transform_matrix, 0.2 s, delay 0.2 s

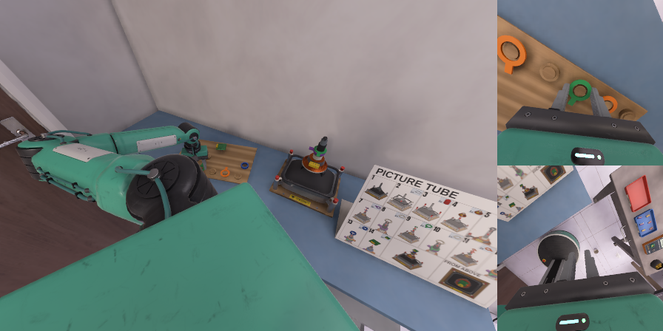R 454 -291 339, 1 0 -100, 17 -99 0, 18. L 171 674 29, 0 -1 -100, -93 37 -1, 41. Base. Head 59 47. Camera 93 69 643, 35 58 -73, 86 -52 0
right matrix: 0.985 0.171 0.007 0.454 0.171 -0.985 -0.004 -0.291 0.006 0.005 -1.000 0.339; gripper: 0.018
left matrix: -0.368 -0.930 0.005 0.171 -0.930 0.368 -0.009 0.674 0.007 -0.008 -1.000 0.029; gripper: 0.041
base: 0.000 0.000 0.000
head: 1.030 0.819

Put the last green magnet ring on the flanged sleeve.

left matrix: -0.272 -0.962 0.004 0.184 -0.962 0.272 -0.009 0.663 0.008 -0.006 -1.000 0.063; gripper: 0.032
head: 1.027 0.819
